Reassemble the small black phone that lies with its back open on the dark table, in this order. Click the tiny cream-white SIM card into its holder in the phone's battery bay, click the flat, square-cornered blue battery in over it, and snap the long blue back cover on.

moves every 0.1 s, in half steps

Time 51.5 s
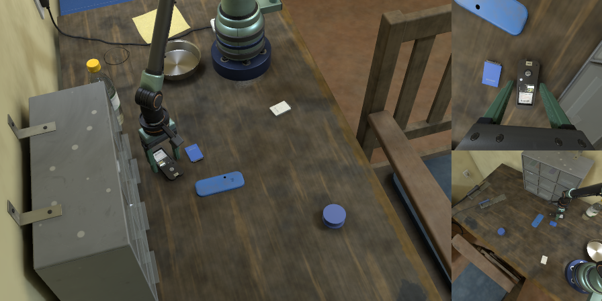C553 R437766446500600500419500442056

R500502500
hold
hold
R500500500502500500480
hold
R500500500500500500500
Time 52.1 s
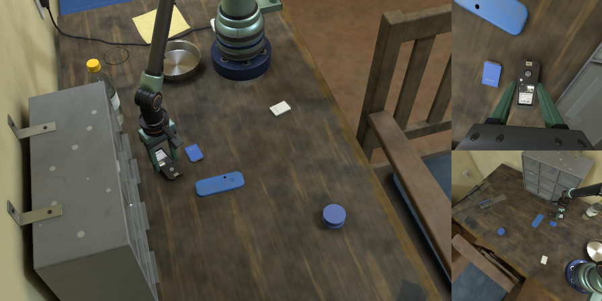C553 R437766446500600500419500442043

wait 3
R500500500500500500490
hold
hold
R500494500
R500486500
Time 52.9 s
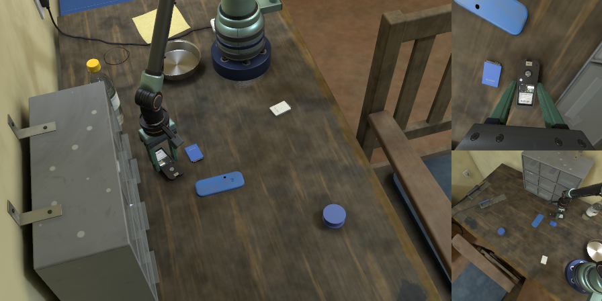C553 R437766446500600500419500442043

R500478500
R500470500
R500470500
R500472500
R500482500
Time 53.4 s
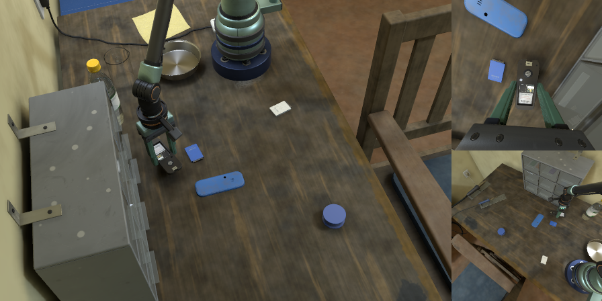C553 R437759446500600500419500442043

R500490500
hold
hold
hold
R511500494
R526500485500498500500
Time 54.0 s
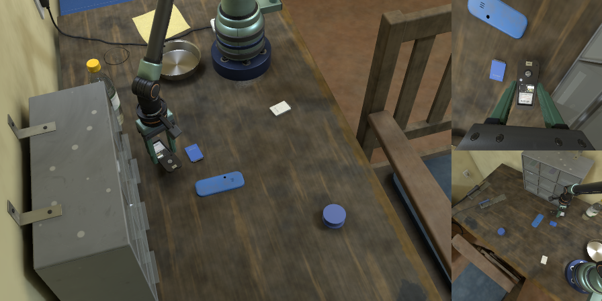C553 R438758445500600500419500442043

R546500473
R562498462500498500500
R575498453500496500500
R580498448
R584500448500498500500
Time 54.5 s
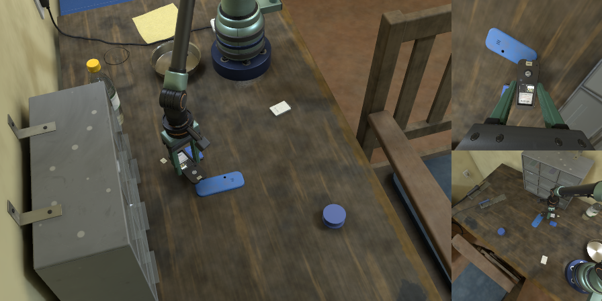C553 R454758435500600500420500440043

R586498447
R584498448
R584500448
R586502447
R584502448
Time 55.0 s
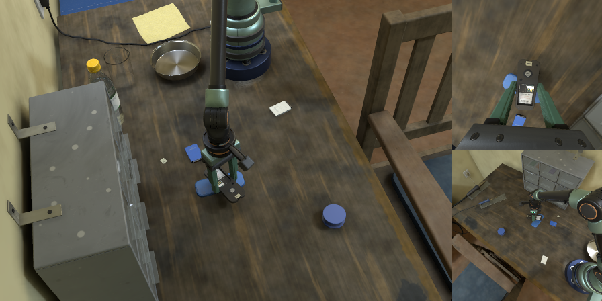C553 R477758420500600501421500439043

R584504448498502500500
R582510448498504500500
R567518457500504500500
R551526468
R527526483
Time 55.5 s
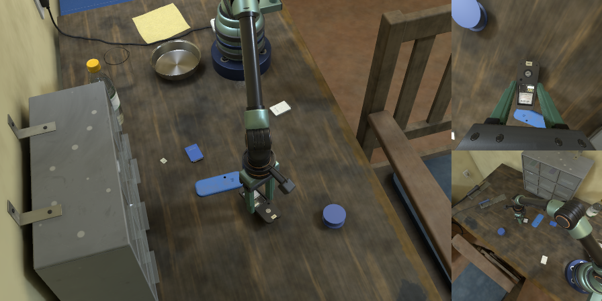C553 R496761408500600501419500441043

R511522494
R502512498
hold
hold
hold
R500502500
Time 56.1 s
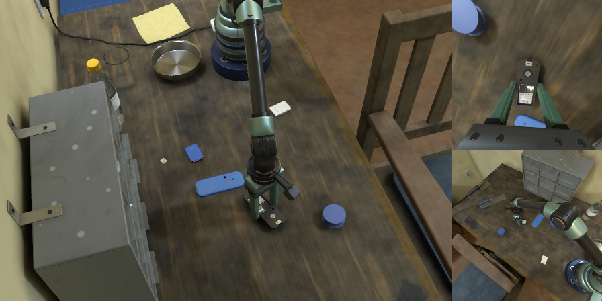C553 R498764407500600500419500441043

R500506500500502500500
R500508500
R500506500
R500504500
R500504500
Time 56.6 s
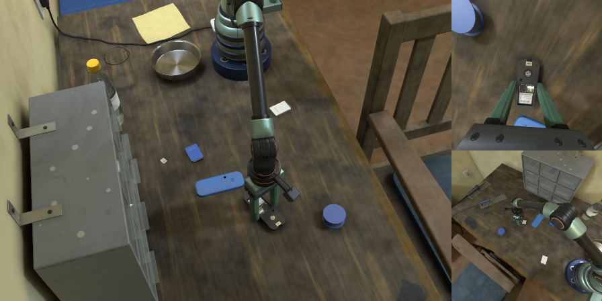C553 R498766407500600500419500442043

R500504500
hold
R500502500
R500504500
R500504500
R500500500
hold
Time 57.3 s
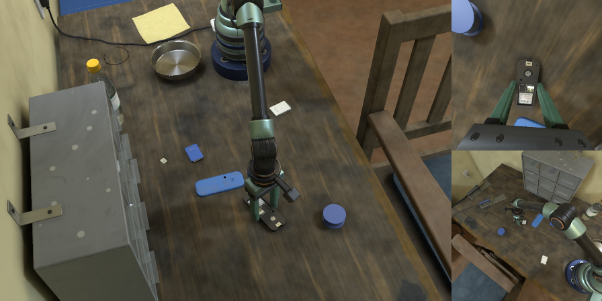C553 R498767407500600500419500442043

hold
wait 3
R500500500500500500513
hold
hold
hold
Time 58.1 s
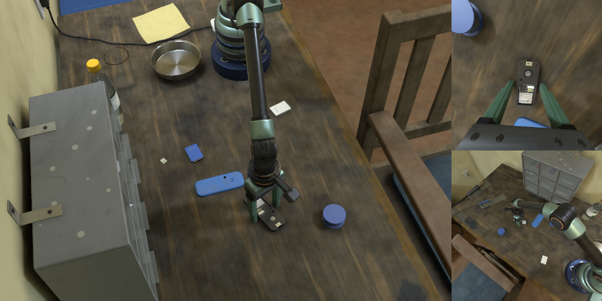C553 R498767407500600500419500442056

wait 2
R500490500
R500472502
R500468502
R500482500
hold
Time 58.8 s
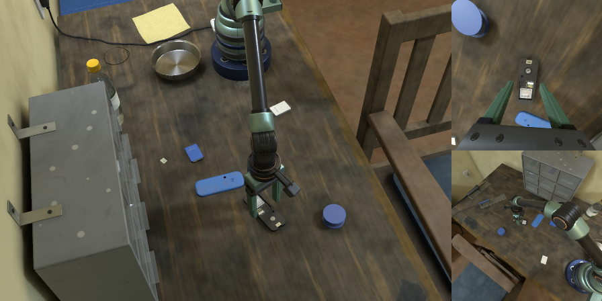C553 R498762407500600500419500442056

hold
hold
hold
R496484503500498500460
R489468506500498500460
R466460523500496500460
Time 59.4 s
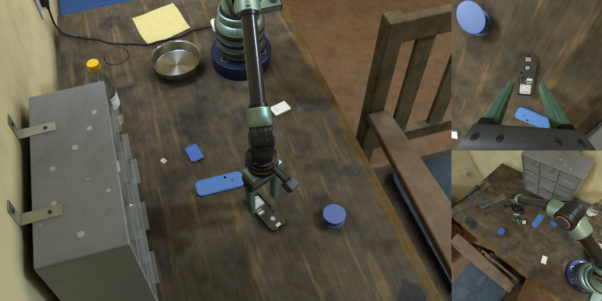C553 R496757408500600500419500441039

R438464540500494500460
R417472554500492500477
R406482562500490500500
R400490565502490500500
R398496566502492500500
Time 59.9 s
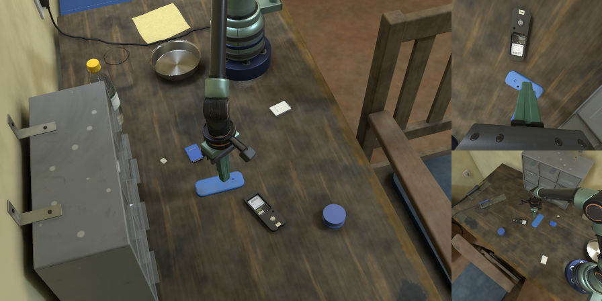C553 R473752424500600500424500435000

R399500568502494500500
R399502568500496500500
R398506566500496500500
R400510565
R400518565
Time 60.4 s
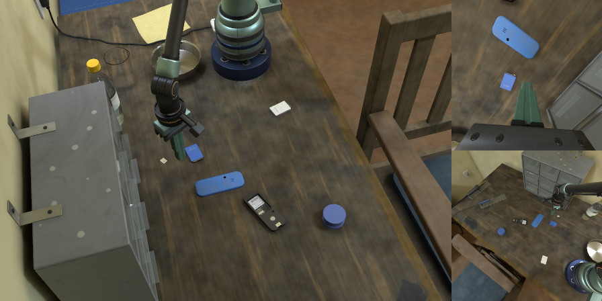C553 R446753442500600500426500432000

R404526563
R422538551
R446546537
R471540518500498500500
R489530504
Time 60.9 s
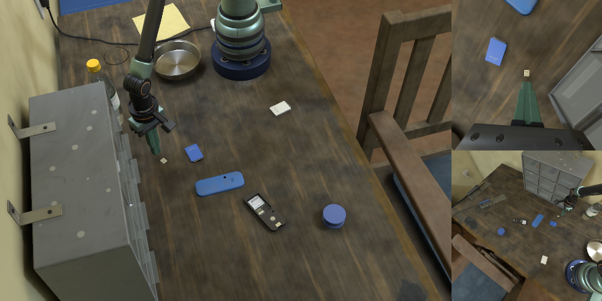C553 R431763452500600500427500432000

R498516500
R500506500
hold
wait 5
R504502499
R506504499500498500500
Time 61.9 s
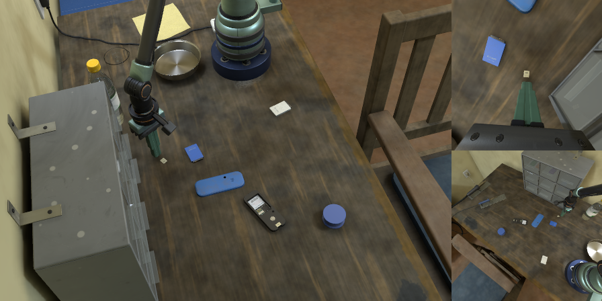C553 R431764452500600500427500432000

R506506499
R504506499
R502504500
R500504500
R500506500
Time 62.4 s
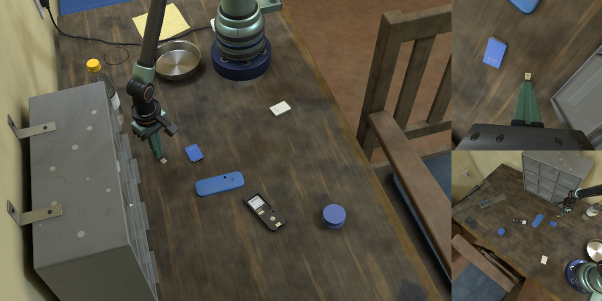C553 R432765452500600500428500431000

R500506500
R500504500
R500504500
R500506500
R500506500
R500500500
hold
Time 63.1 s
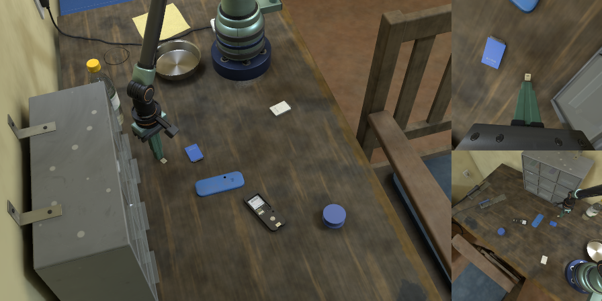C553 R432767452500600500428500431000

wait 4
R502502498
R503502495
R507504493
R508504490
R512504488500498500500
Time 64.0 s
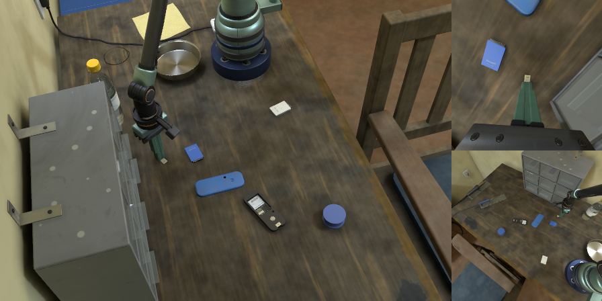C553 R433767451500600500428500431000

R512504488500496500500
R512502488500490500500
R510502488500486500500
R510502488500484500500
R510502488500482500500
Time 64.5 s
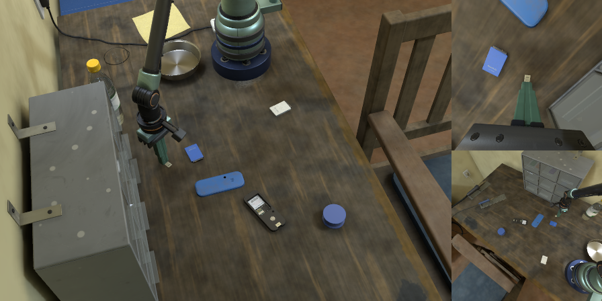C553 R436767447500600500435500424000

R510502490500482500500
R512502490500482500500
R512502490500482500500
R512502490500482500500
R512502490500482500500
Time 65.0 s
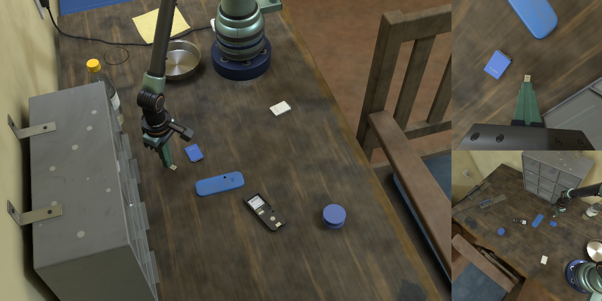C553 R439767445500600500448500414000

R513502492500484500500
R513502492500484500500
R513502492500482500500
R513502492500482500500
R515502493500482500500
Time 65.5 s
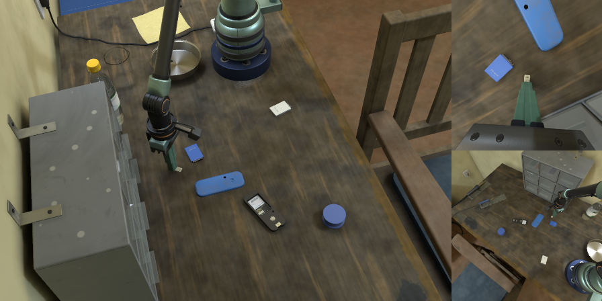C553 R442767442500600500463500407000

R515502493500482500500
R515502493500484500500
R511502494500486500500
R509502496500488500500
R504502497
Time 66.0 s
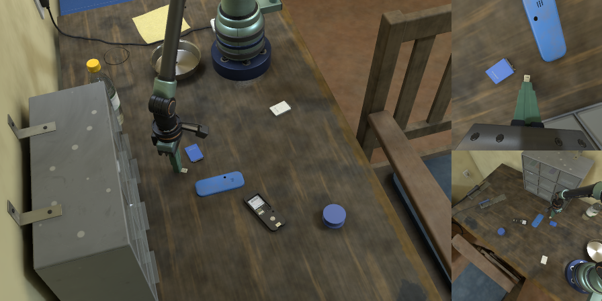C553 R445767441500600500476500403000

R498500500500498500500
hold
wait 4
R500502500
R502502502
R508504500500496500500
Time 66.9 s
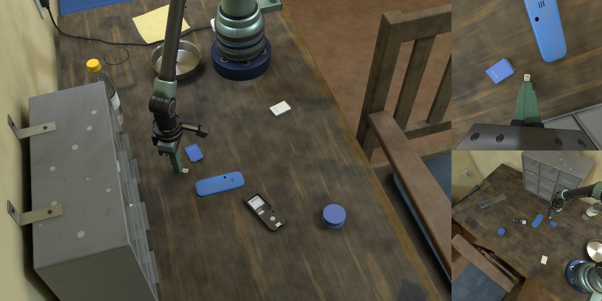C553 R445767441500600500477500403000

R514504497500490500500
R518504497500484500500
R518504497500482500500
R518504497500480500500
R518504497500480500500
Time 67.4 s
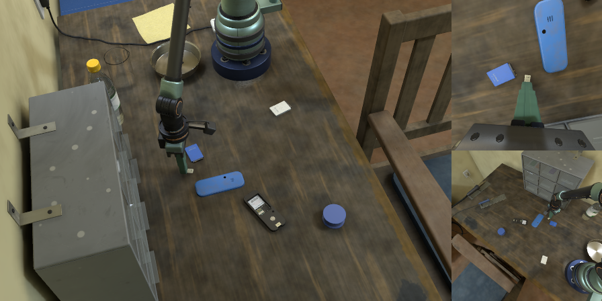C553 R449767440500600500492500400000

R518504497500480500500
R520504498500480500500
R518504499500480500500
R518504499500482500500
R518504499500482500500
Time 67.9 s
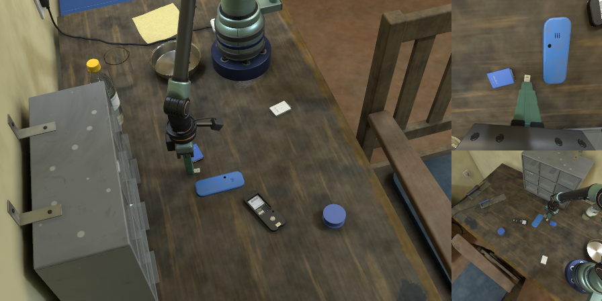C553 R453767439500600500510500400000

R520504500500480500500
R519504503500480500500
R519504503500482500500
R517504503500490500500
R519504505
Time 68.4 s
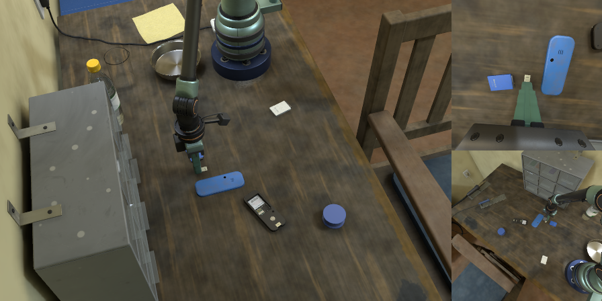C553 R458767439500600500524500403000

R519504505
R519504505
R520504507
R520504507
R521504506
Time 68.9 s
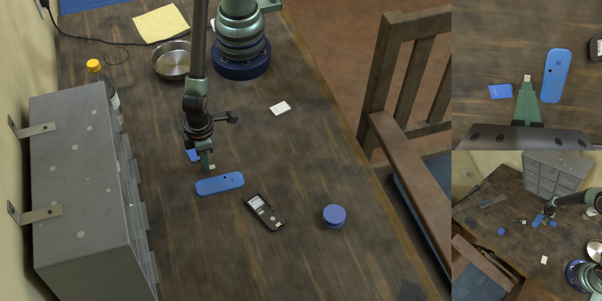C553 R463767441500600500524500403000

R517504505
R517504505
R519504505
R519504505
R517504505500498500500
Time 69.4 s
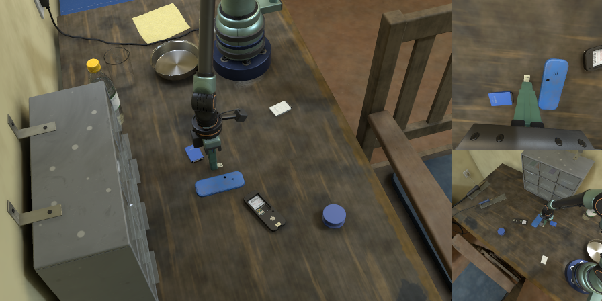C553 R468767442500600500524500403000

R517504505500492500500
R517504505500488500500
R517504503500484500500
R517504503500482500500
R517504503500482500500
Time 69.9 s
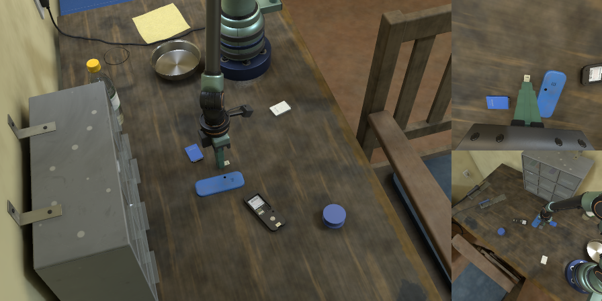C553 R472767442500600500537500407000

R517504505500482500500
R516504507500482500500
R516504507500482500500
R518504507500484500500
R518504507500484500500
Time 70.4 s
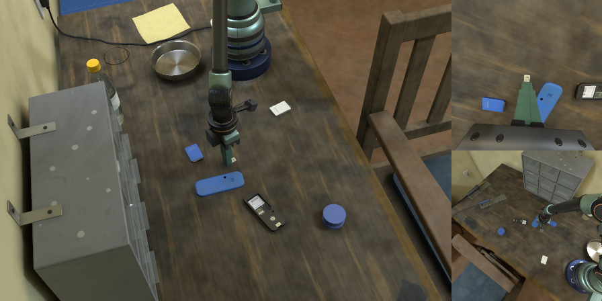C553 R477767444500600500551500414000

R516504507500482500500
R516504509500482500500
R516504507500484500500
R511504506500488500500
R505502503
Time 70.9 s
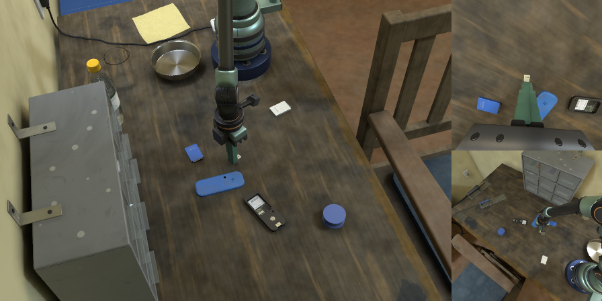C553 R480767445500600500562500422000

R500502500500498500500
hold
hold
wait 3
R498492500500510500500
R498484502500522500500
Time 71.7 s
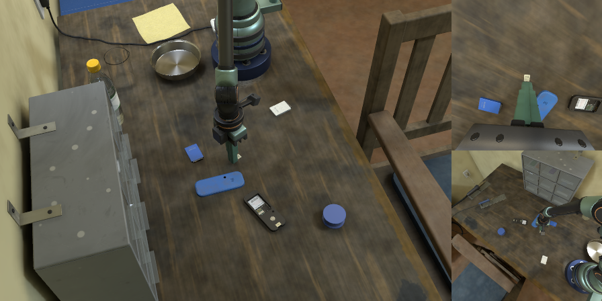C553 R480766446500600500559500419000

R499484504500542500500
R500488508500562500500
R500492510500576500500
R500494510500582500500
R500496510500586500500
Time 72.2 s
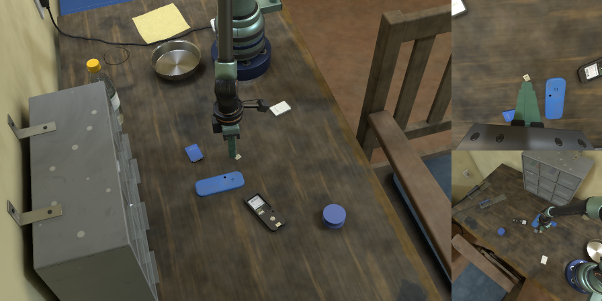C553 R480763448500600500500500400000

R500498512500588500500
R500498512500588500500
R500500510500584500500
R500502510500574500500
R500502510500560500500
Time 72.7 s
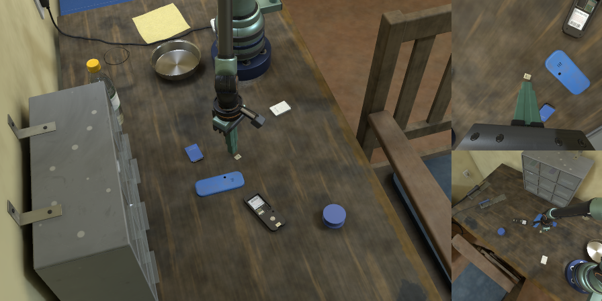C553 R480763451500600500433500426000

R501504506500542500500
R500506502500526500500
hold
R500502500
R500500500500500500500
hold
R500500500
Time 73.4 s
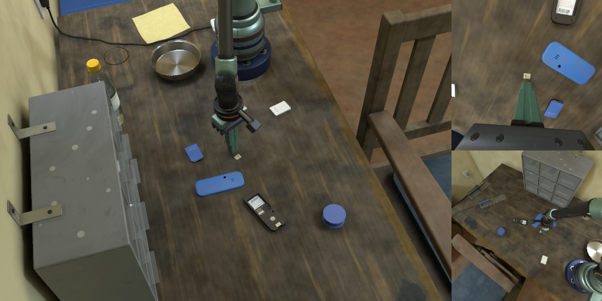C553 R480764452500600500421500438000

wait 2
R500502500
R500508500
R500510500
hold
R500504500
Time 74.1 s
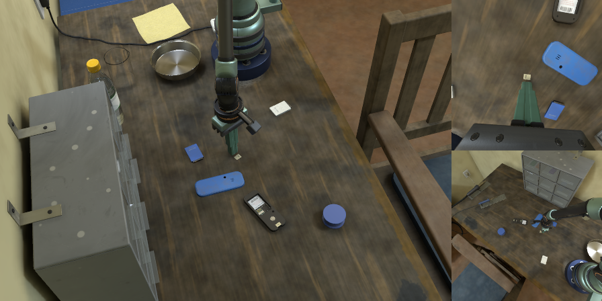C553 R480765452500600500421500438000

R500504500
R500506500
R500506500
R500504500
R500504500
R500500500
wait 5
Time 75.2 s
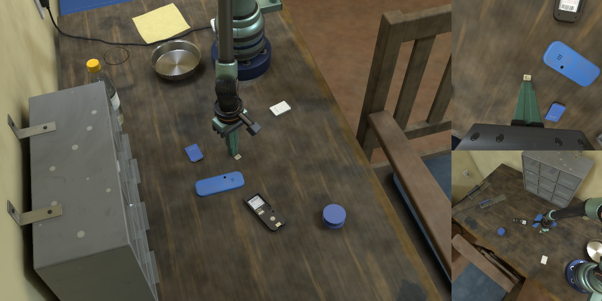C553 R480767452500600500421500438000

R502502498
R503502495
R507502493
R510502490500498500500
R512504488500492500500
R510502488500486500500
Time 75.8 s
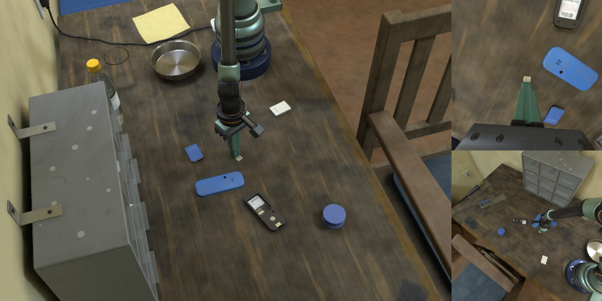C553 R482767450500600500423500436000

R510502486500482500500
R512502486500482500500
R512502486498484500500
R510502488500484500500
R512502490500484500500
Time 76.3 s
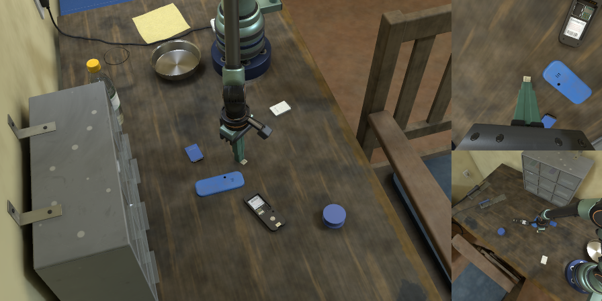C553 R484767446500600500434500425000

R514502487500484500500
R512502490500484500500
R512502490500482500500
R512502490498482500500
R514502489498484500500
